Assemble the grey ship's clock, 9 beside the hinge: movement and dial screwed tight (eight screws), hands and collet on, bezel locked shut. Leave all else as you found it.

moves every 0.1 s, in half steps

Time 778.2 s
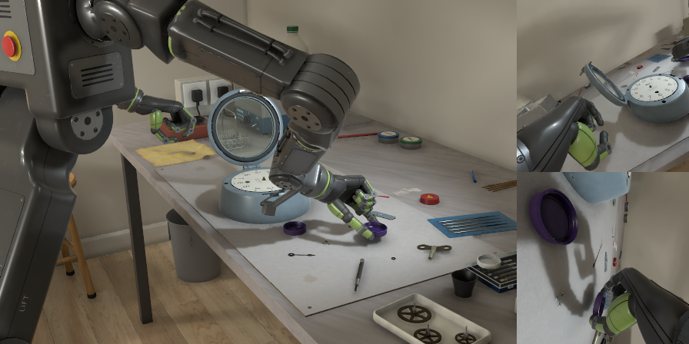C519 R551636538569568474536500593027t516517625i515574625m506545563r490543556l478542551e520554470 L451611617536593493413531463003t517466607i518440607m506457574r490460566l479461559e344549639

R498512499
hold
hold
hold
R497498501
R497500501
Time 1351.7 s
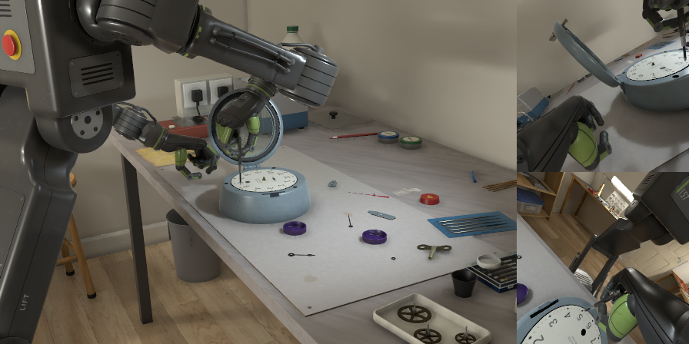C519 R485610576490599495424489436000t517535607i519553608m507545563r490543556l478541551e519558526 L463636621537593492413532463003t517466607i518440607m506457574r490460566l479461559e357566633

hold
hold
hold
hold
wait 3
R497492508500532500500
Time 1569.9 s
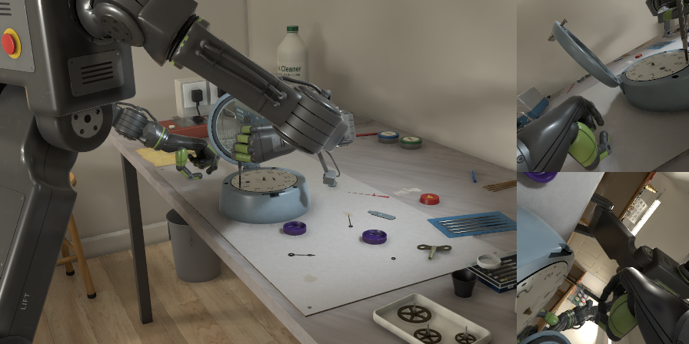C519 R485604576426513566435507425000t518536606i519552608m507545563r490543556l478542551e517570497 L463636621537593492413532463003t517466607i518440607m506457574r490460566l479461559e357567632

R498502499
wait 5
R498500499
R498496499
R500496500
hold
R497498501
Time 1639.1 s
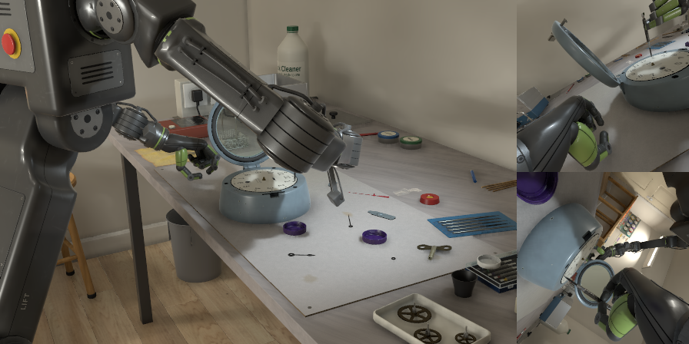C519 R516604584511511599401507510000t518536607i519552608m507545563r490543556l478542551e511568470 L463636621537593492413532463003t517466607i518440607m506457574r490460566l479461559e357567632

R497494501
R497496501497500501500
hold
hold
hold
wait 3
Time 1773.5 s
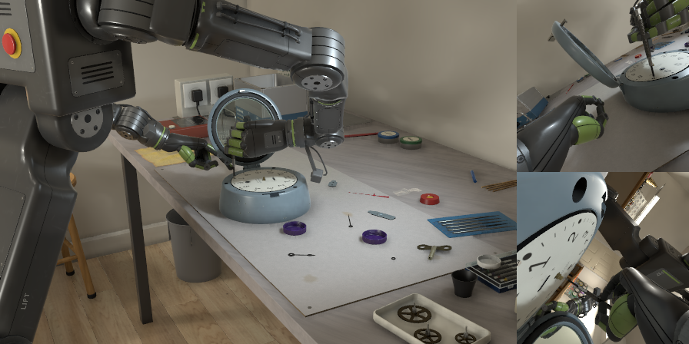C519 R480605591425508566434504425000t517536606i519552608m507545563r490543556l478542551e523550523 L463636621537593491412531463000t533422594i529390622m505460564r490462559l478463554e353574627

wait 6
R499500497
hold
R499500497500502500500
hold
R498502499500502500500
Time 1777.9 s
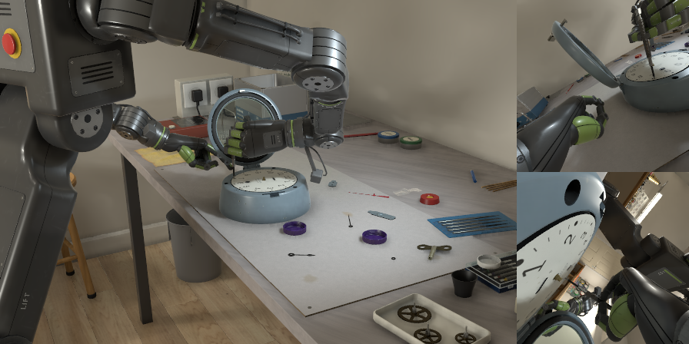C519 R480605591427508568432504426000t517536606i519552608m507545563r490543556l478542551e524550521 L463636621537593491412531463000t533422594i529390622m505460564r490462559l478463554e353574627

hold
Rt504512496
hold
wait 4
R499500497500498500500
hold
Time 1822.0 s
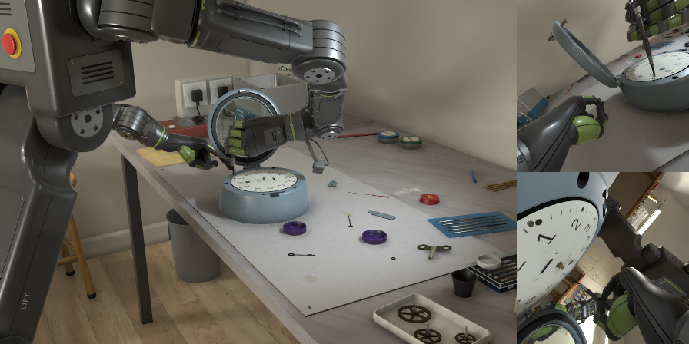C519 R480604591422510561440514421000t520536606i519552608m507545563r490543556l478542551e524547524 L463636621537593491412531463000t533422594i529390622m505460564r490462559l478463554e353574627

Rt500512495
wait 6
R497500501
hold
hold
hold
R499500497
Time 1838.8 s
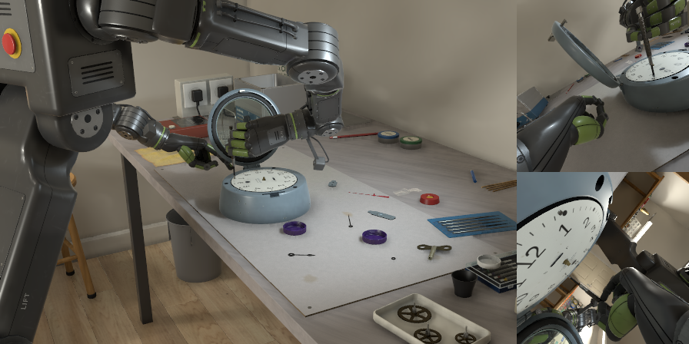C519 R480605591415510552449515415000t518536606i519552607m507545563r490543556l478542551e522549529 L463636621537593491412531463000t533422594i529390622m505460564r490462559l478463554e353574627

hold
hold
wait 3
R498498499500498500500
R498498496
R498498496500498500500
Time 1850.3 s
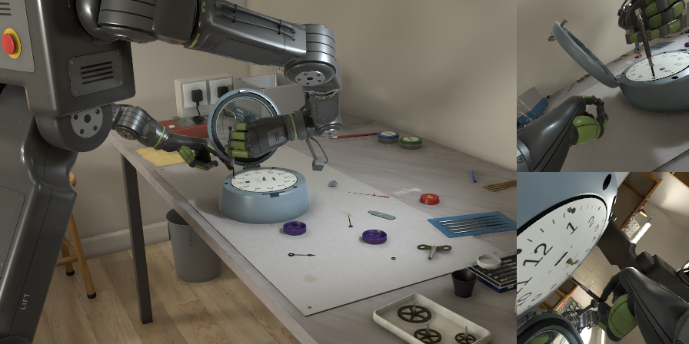C519 R479606591414510551451515414000t517536606i519552608m507545563r490543556l478542551e521549531 L463636621537593491412531463000t533422594i529390622m505460564r490462559l478463554e353574627

hold
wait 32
R498502499500502500500
R498502499500504500500
R499502497500506500500
R499502497500508500500
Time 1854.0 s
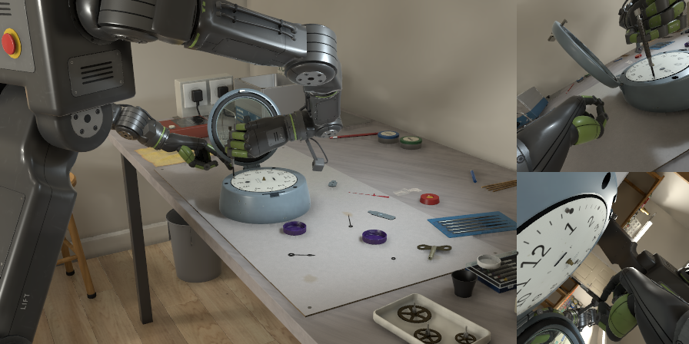C519 R479606591416510553449515415000t517536606i519552608m507545563r490543556l478542551e521549529 L463636621537593491412531463000t533422594i529390622m505460564r490462559l478463554e353574627

R499504497500508500500
R499504497500508500500e503496495
R499502497500506500500
R498502499500506500500
R497502498500508500500
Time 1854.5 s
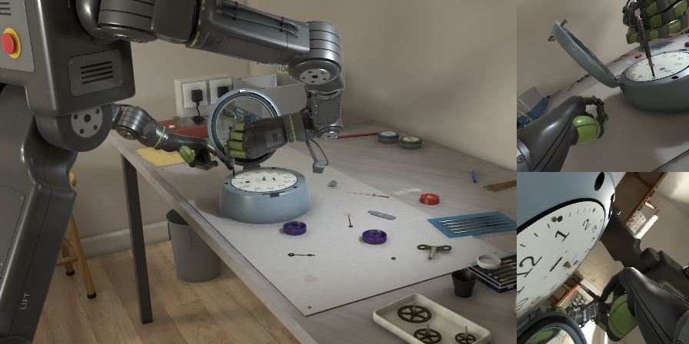C519 R480606591419510558443515419000t517536606i519552608m507545563r490543556l478542551e523548527 L463636621537593491412531463000t533422594i529390622m505460564r490462559l478463554e353574626

R498502496500508500500
R499502497500506500500
R498504499500506500500
R498504499500508500500
hold
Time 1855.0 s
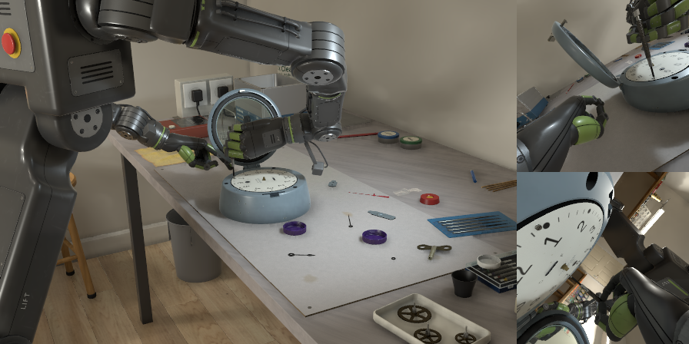C519 R479606592423510563438515423000t517536607i519552607m507545563r490543556l478542551e524548524 L463636621537593491412531463000t533422594i529390622m505460564r490462559l478463554e353574626

R499502497500504500500
hold
hold
hold
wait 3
R498504496498510499500
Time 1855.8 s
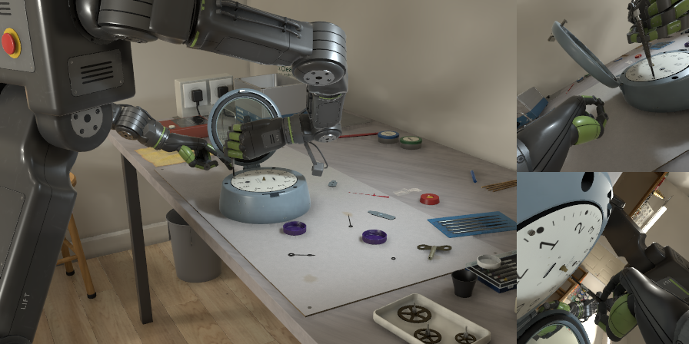C519 R480606592424509565437515424000t517536607i519552607m507545563r490543556l478542551e524548523 L463636621537593491412531463000t533422594i529390622m505460564r490462559l478463554e353574627

R497506498498520499500
R498506496500524500500
R498506496500526500500
R498506496500526500500
R498506496500524500500
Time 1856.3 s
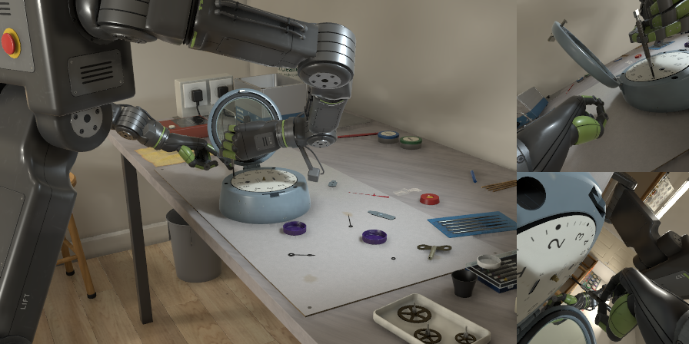C519 R479606592439510579422514439000t517536607i519552607m507545563r490543556l478542551e527548513 L463636621537593491412531463000t533422594i529390622m505460564r490462559l478463554e353574626

R498504496500524500500
R498504496498526499500
R498504496498524499500
R498504496500522500500
R497504498500514500500
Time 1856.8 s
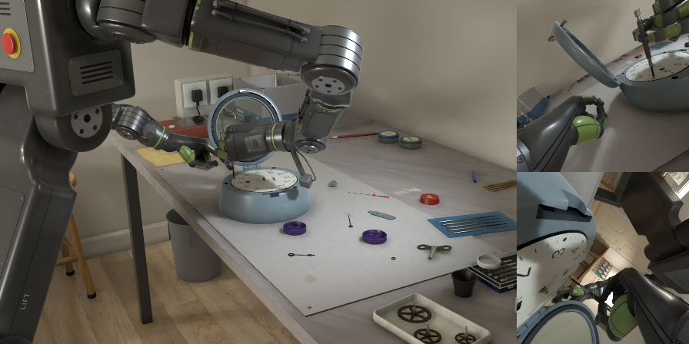C519 R480606592457510590411515456000t517536607i519552607m507545563r490543556l478542551e528548503 L463636621537593491412531463000t533422594i529390622m505460564r490462559l478463554e353574627

R499504497500506500500
hold
hold
hold
hold
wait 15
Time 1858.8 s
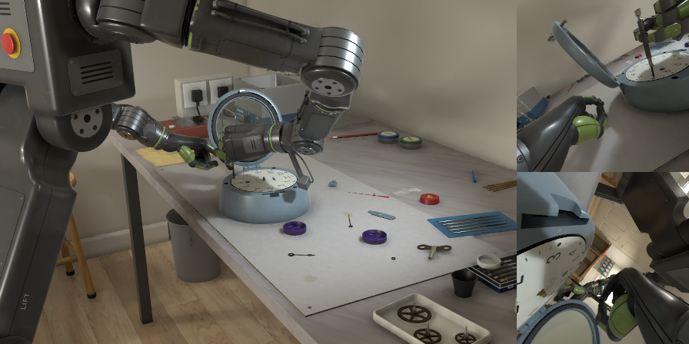C519 R480606592459510591410514458000t517536607i519552607m507545563r490543556l478542551e528548502 L463636621537593491412531463000t533422594i529390622m505460564r490462559l478463554e353574626

hold
Rt504514493i504486488
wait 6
R498504499500512500500
R498506499500522500500
R497506498500524500500
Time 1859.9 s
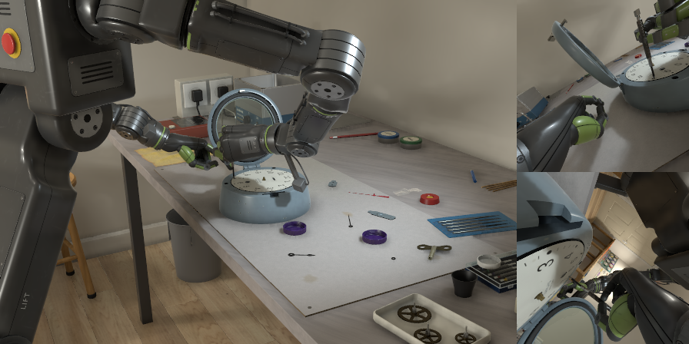C519 R480606593469510594407515467000t517536607i519552607m507545563r490543556l478542551e528549499 L463636621537593491412531463000t533422594i529390622m505460564r490462559l478463554e353574626

R497504498498524499500
R498504496498524499500
R499504497500526500500
R498504499500526500500e492516473
R498504499500524500500
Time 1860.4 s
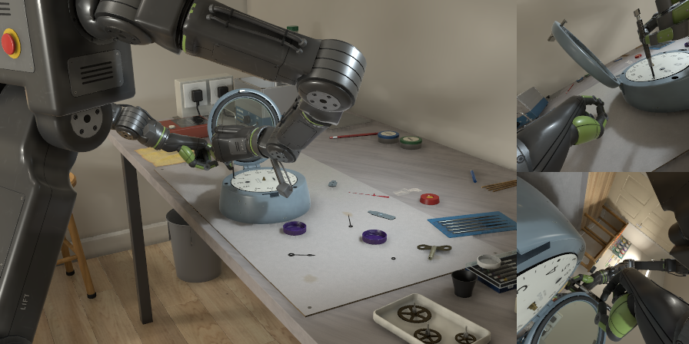C519 R480606593490510599402515489000t517536607i519552607m507545563r490543556l478542551e526551491 L463636621537593491412531463000t533422594i529390622m505460564r490462559l478463554e353574627

hold
R499504497500506500500
hold
hold
hold
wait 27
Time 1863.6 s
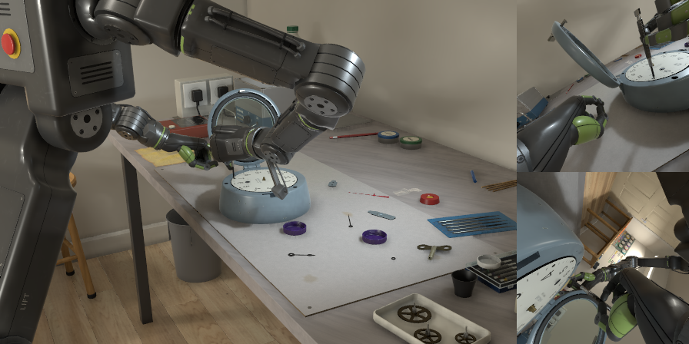C519 R480606593494510599401515493000t517536607i519552607m507545563r490543556l478542551e525553489 L463636621537593491412531463000t533422594i529390622m505460564r490462559l478463554e353574627

hold
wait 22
R501502498500490500500t503514492i503486489
R501500498500482500500
R503498499500480500500
R501496498500484500500
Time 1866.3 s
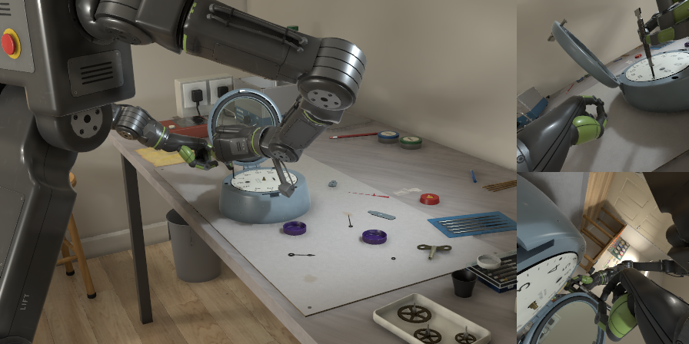C519 R480606593484510598403515483000t518536606i519552607m507545563r490543556l478542551e527550492 L463636621537593491412531463000t533422594i529390622m505460564r490462559l478463554e353574627

R501492498500490500500
R498484499
R498468499500506500500
R498458499500510500500
R498470499500508500500
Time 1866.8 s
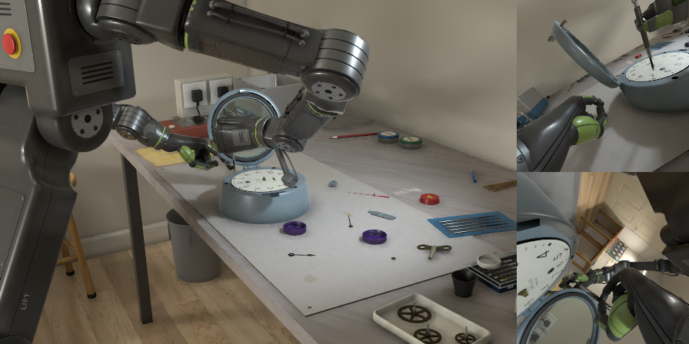C519 R481600593484510598403514482000t518537606i520552608m507545563r490543556l478542551e528547491 L463636621537593491412531463000t533422594i529390622m505460564r490462559l478463554e353574627

hold
hold
hold
hold
hold
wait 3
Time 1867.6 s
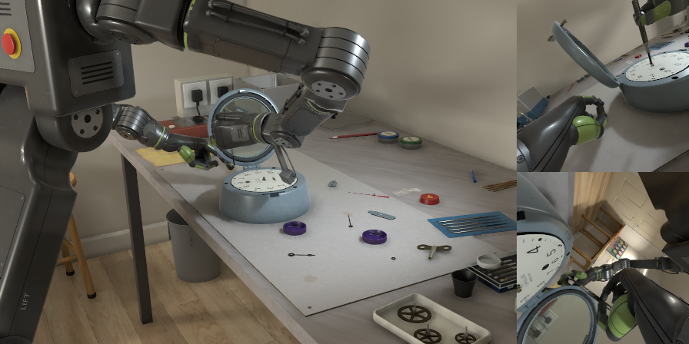C519 R481599593485510598402514484000t518537606i519552608m507545563r490543556l478542551e528547490 L463636621537593491412531463000t533422594i529390622m505460564r490462559l478463554e353574627

R517496471486502500500
R537494441470506502500
R548494428464508503500e506432451
R547496430463508504500
R547496433463508504500t502513494i503485488
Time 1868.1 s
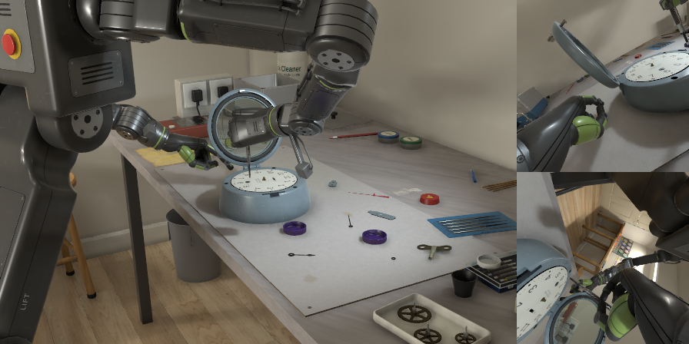C519 R491600577490537593401507487000t519537606i519552608m507545563r490543556l478542551e529534480 L463636621537593491412531463000t533422594i529390622m505460564r490462559l478463554e353574627

R546496432463508502500
R544498433463506502500e484474448
R544504433464506503500e482488452
R546514432464508503500
R547518433463508504500
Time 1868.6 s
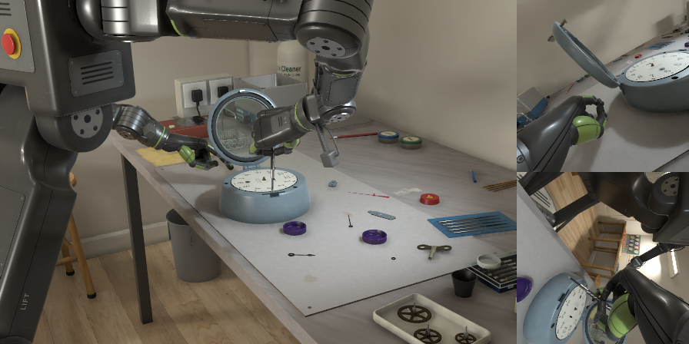C519 R504603558495565576400501492000t519537606i519552608m507545563r490543556l478542551e524527466 L463636621537593491412531463000t533422594i529390622m505460564r490462559l478463554e353574627

R547524433462508503500
R546530432463508502500
R544532433463508502500
R544530433463508502500
R546530435464508503500
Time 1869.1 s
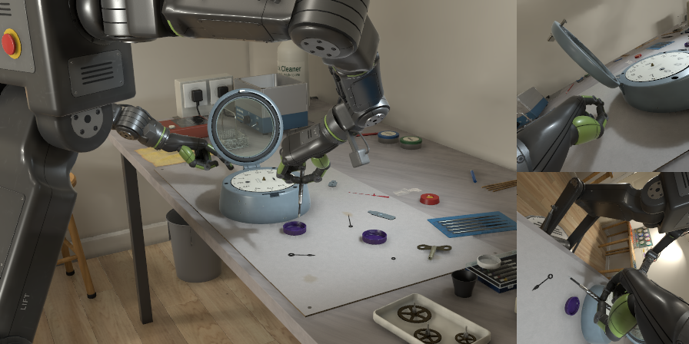C519 R518612538497587550400497500000t519537606i519552608m507545563r490543556l478542551e522526462 L464636621537593491412531463000t533422594i529390622m505460564r490462559l478463554e353574627

R544530433464508503500
R544530433464508503500
R546532435463508502500e508510520
R545532436463506502500e511512524
R546532435463508502500
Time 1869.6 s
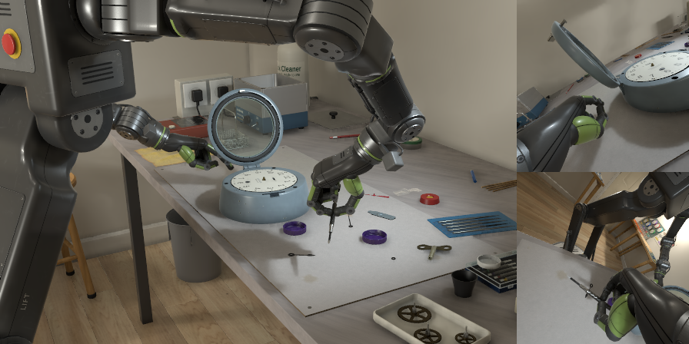C519 R531622519497598518401495509000t519537606i519552608m507545563r490543556l478542551e524528465 L463636621537593491412531463000t533422594i529390622m505460564r490462559l478463554e353574627

R545532436464508503500
R541536438466506504500
R530540455474504502500t500512494i503485487e510530536
R518544473484504499500e506528531
R506542484
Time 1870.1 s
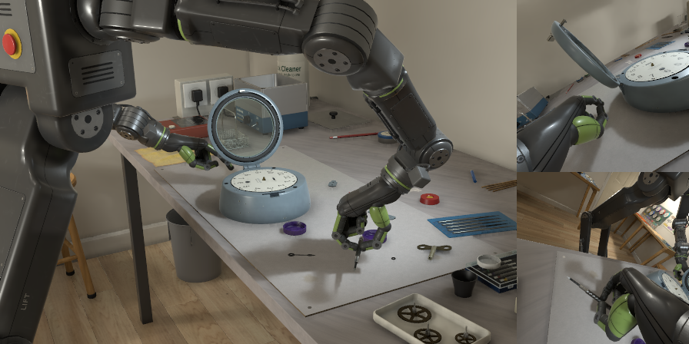C519 R540634505495600495401495516000t519536606i520552608m507545563r490543556l478542551e527534475 L464636621537593491412531463000t533422594i529390622m505460564r490462559l478463554e353574627

R501538496498500499500
R498538499
R497534501
R497518501
R497504501
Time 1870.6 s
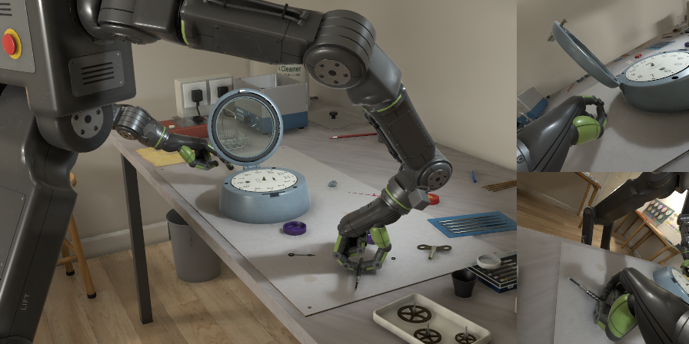C519 R540642505494600495401495516000t519536606i520552608m507545563r490543556l478542551e528540480 L464636621537593491412531463000t533422594i529390622m505460564r490462559l478463554e353574627

hold
hold
hold
hold
hold
R499496502
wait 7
R498498499
R498500499
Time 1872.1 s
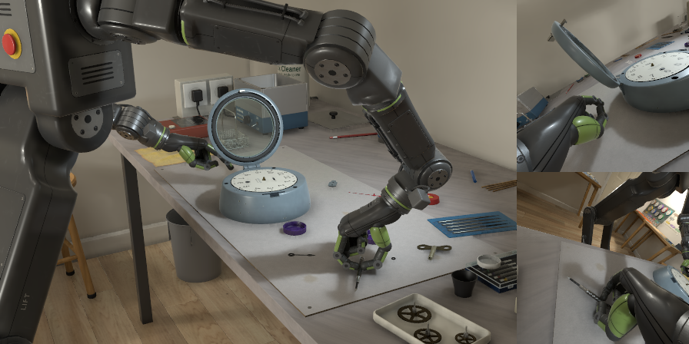C519 R540642505495600495401496516000t519536606i520552608m507545563r490543556l478542551e528540481 L463636621537593491412531463000t533422594i529390622m505460564r490462559l478463554e353574627

R498502499
hold
R497500501t499512495i503485486
R497500501
R497500501
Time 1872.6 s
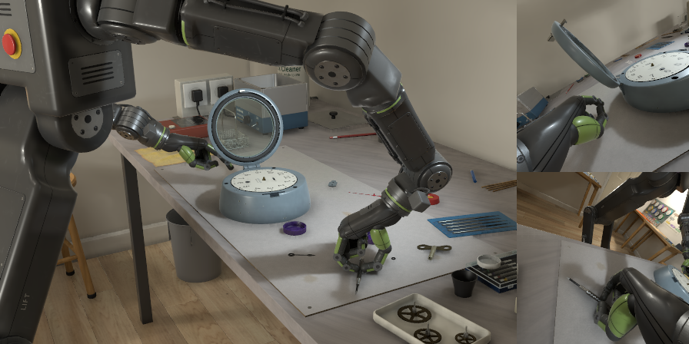C519 R540643505495600495401495516000t519536606i519552608m507545563r490543556l478542551e528540481 L463636621537593491412531463000t533422594i529390622m505460564r490462559l478463554e353574627

R498500499
R498502499
hold
R498496499
hold
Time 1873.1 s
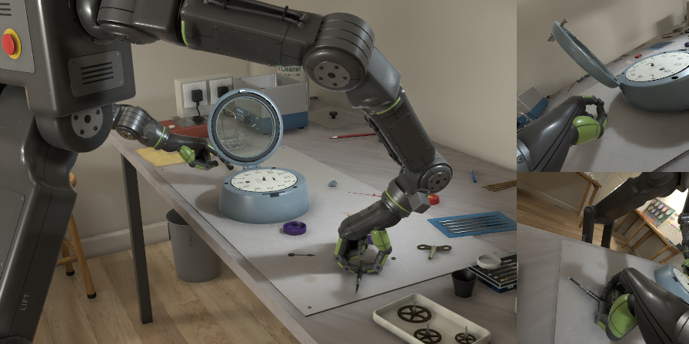C519 R540643505495600495401496516000t519536606i519552608m507545563r490543556l478542551e528541482 L463636621537593491412531463000t533422594i529390622m505460564r490462559l478463554e353574627

R497498501
hold
hold
hold
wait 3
Rt500506498i502492494
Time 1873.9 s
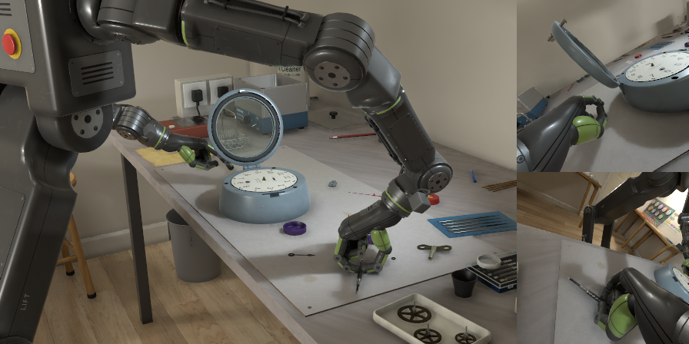C519 R540643505495600495401496516000t518536606i519552608m507545563r490543556l478542551e528541482 L463636621537593491412531463000t533422594i529390622m505460564r490462559l478463554e353574627

Rt500500499i500499500
Rt500498500i500502500
Rt500496501i500504500
R497498498t499492501i499511500m500500502r500499502l500499501
Rt499492501i499510500m500499506r500498504l500500503
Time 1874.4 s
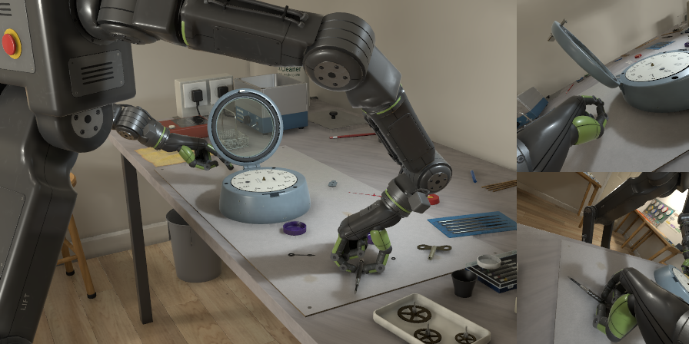C519 R540643505495600495401495516008t518530606i518560608m507545564r490542557l478541552e528541481 L463636621537593491412531463000t533422594i529390622m505460564r490462559l478463554e353574627

Ri499506500r500499503l500499504
Rm500500506r500499506
Rm500500505l501498504
Rm500499505r500499505
Rr500500502l501499503
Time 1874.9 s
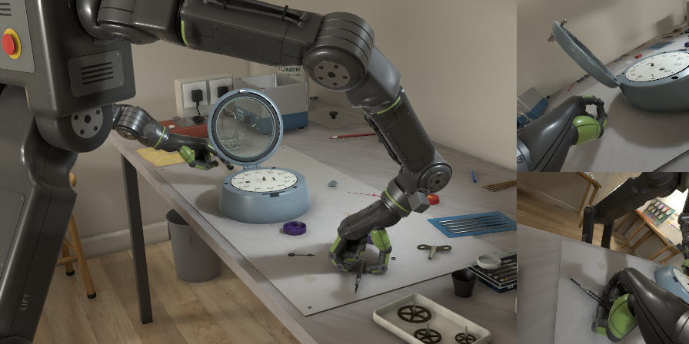C519 R540643505495600495401496516012t518527606i518564608m507544573r490540565l479539558e528541481 L463636621537593491412531463000t533422594i529390622m505460564r490462559l478463554e353574627

Rr500500502
Rt499499500r500500501
Rl500500501
hold
Rt500499501
hold
Rt500500501
R497496501
R497484501
R498470499
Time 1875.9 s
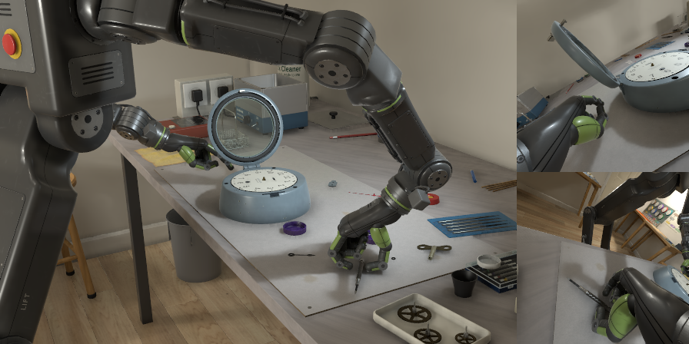C519 R540641505495600495401496516011t517527607i518564608m507543574r490540566l479539560e528540481 L464636621537593491412531463000t533422594i529390622m505460564r490462559l478463554e353574627

R498464499t500503500
R497462501
R497462501
R497466501t500501499
R498478499
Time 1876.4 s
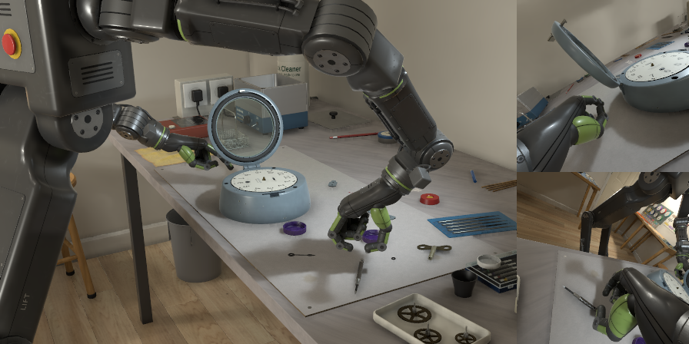C519 R540632505495600495401496516008t517530606i518564608m507543574r490540566l479539560e527534475 L463636621537593491412531463000t533422594i529390622m505460564r490462559l478463554e353574627

hold
hold
hold
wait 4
Re496510492
R497498501e493516488
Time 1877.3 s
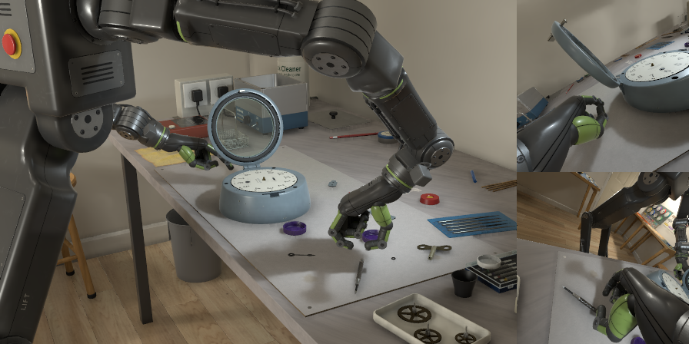C519 R540632505495600495401496516008t517530606i518564608m507543574r490540566l479539560e527535474 L464636621537593491412531463000t533422594i529390622m505460564r490462559l478463554e353574627

Re493518488
Re494514491
Re494516491
Re492518490
Re492518490
